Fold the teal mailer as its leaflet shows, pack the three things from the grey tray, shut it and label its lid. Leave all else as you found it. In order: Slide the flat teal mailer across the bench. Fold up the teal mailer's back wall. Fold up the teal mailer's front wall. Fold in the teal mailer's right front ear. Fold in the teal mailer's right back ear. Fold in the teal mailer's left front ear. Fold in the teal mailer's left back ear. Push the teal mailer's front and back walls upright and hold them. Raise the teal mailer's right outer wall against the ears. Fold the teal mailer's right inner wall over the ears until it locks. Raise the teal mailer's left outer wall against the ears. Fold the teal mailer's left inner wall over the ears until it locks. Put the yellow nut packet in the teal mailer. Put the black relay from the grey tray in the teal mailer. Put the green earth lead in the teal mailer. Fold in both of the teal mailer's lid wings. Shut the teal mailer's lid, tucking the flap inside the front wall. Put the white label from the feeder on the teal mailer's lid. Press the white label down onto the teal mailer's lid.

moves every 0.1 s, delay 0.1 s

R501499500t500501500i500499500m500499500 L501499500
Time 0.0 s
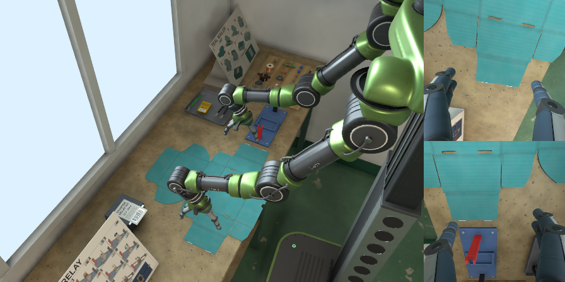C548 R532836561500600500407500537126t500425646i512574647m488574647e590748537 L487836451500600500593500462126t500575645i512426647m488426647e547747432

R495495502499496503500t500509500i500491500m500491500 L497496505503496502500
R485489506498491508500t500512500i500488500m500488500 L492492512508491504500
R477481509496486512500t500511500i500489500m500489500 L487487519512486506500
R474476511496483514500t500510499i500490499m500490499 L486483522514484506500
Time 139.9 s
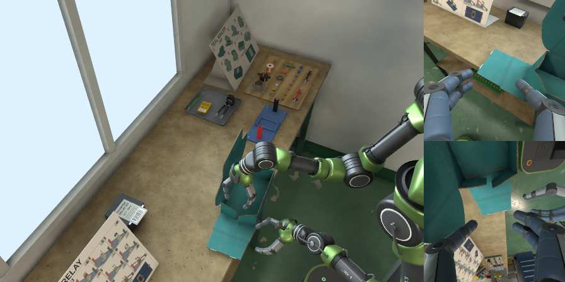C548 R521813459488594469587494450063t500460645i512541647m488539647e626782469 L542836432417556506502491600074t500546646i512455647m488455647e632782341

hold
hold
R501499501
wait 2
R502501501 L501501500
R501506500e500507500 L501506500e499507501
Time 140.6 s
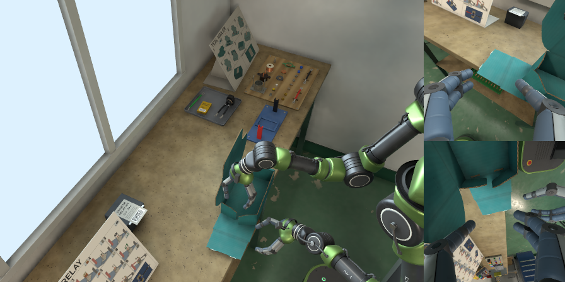C548 R521813459488594469587494450066t500458646i512541647m488541647e626782469 L542836432417556506502491600074t500546646i512455647m488455647e632782341

R501514500e500515500 L501514500e499515501
R501522500e500522500 L501523500e499523501
R501529500e501525500 L501529501e498526502
R501530500e501526500 L501530501e498526502
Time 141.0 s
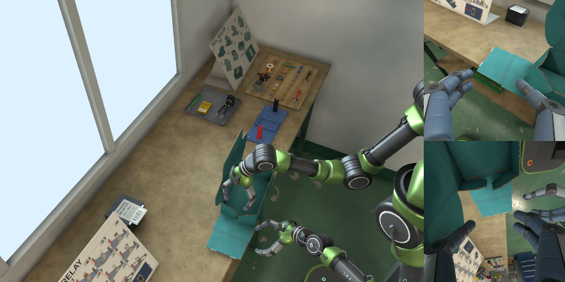C548 R521817459488594469587494450066t500458646i512541647m488541647e627786469 L542841432417556506502491600074t500546646i512455647m488455647e632786341

R501528500e501526500 L502527500e499526501
R501524500e500526500 L502525500e500526500
R502525500e500526500 L502525500e500526500
R501524500e500526500 L501525500e500526501
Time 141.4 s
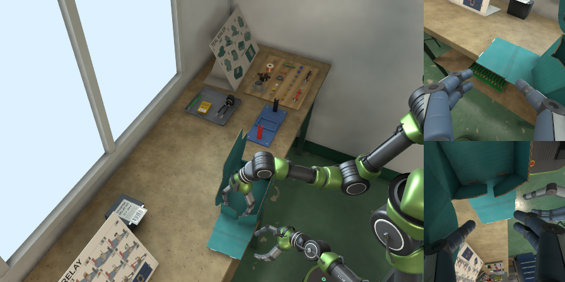C548 R521827459488594469587494450066t500458646i512541647m488541647e627795469 L542851432417556506502491600074t500546646i512455647m488455647e632796341

R501525500e500526500 L501526500e499526501
R501525500e499526500 L501525500e500526501
R501525500e500526500 L501525500e499526500
R501521500e499525500 L501521500e500526500
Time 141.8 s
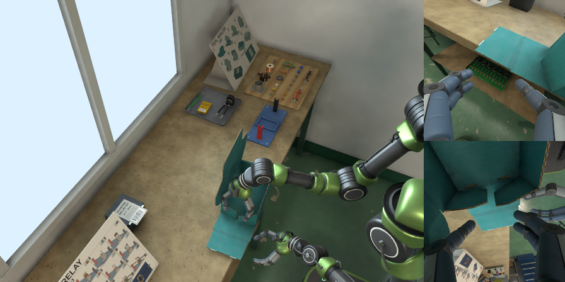C548 R521836459488594469587494450066t500458646i512541647m488541647e627804469 L542860432417556506502491600074t500546646i512455647m488455647e632805341

R501514500e498521500 L501515500e500522499
hold
hold
hold
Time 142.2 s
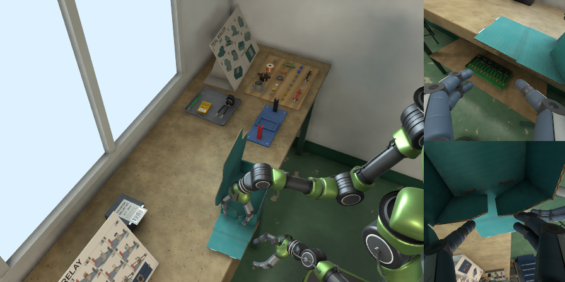C548 R521842459488594469587494450066t500458646i512541647m488541647e626811469 L542866432417556506502491600074t500546646i512455647m488455647e632812341

hold
hold
R503501506 L493501504
R505500511 L485502507
R507500515499500500500 L479503510
